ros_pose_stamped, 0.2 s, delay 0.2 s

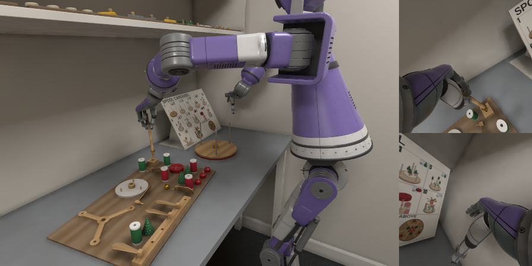R 490 -400 172, 27 -32 -91, 59 -69 42, 96, tips 15 -12 123, 21 106 124, 4 106 125, -13 107 122. L 598 204 200, 1 -1 -100, -100 -7 0, 3, tips 15 -36 124, 24 -54 125, 6 -55 125, -10 -40 61. Base. Camera -135 899 501, 53 -78 -33, -84 -54 -4
right_pose: {position: {x: 0.4899, y: -0.3998, z: 0.1720}, orientation: {x: 0.917, y: 0.336, z: 0.072, w: 0.202}}
right_gripper: {position: 0.0960}
right_thumb: {thumb_x: 0.0149, thumb_y: -0.0121, thumb_z: 0.1230}
right_index: {index_x: 0.0211, index_y: 0.1057, index_z: 0.1242}
right_middle: {middle_x: 0.0040, middle_y: 0.1063, middle_z: 0.1253}
right_ring: {ring_x: -0.0125, ring_y: 0.1067, ring_z: 0.1216}
left_pose: {position: {x: 0.5982, y: 0.2044, z: 0.1997}, orientation: {x: 0.732, y: -0.681, z: 0.004, w: 0.000}}
left_gripper: {position: 0.0031}
left_thumb: {thumb_x: 0.0155, thumb_y: -0.0360, thumb_z: 0.1238}
left_index: {index_x: 0.0235, index_y: -0.0538, index_z: 0.1252}
left_middle: {middle_x: 0.0064, middle_y: -0.0545, middle_z: 0.1252}
left_ring: {ring_x: -0.0099, ring_y: -0.0403, ring_z: 0.0606}
base: {forward: 0.0000, left: 0.0000, turn_left: 0.000}

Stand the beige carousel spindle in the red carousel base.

right_pose: {position: {x: 0.4899, y: -0.3998, z: 0.1719}, orientation: {x: 0.917, y: 0.336, z: 0.072, w: 0.203}}
right_thumb: {thumb_x: 0.0149, thumb_y: -0.0120, thumb_z: 0.1231}
right_index: {index_x: 0.0211, index_y: 0.1056, index_z: 0.1242}
right_ring: {ring_x: -0.0126, ring_y: 0.1067, ring_z: 0.1216}
left_pose: {position: {x: 0.5704, y: 0.1565, z: 0.2309}, orientation: {x: 0.732, y: -0.681, z: 0.003, w: 0.001}}
left_gripper: {position: 0.0000}
left_thumb: {thumb_x: 0.0159, thumb_y: -0.0450, thumb_z: 0.1208}
left_index: {index_x: 0.0223, index_y: -0.0489, index_z: 0.1233}
left_middle: {middle_x: 0.0060, middle_y: -0.0504, middle_z: 0.1230}
left_ring: {ring_x: -0.0099, ring_y: -0.0413, ring_z: 0.0576}
base: {forward: -0.0001, left: 0.0002, turn_left: 0.000}
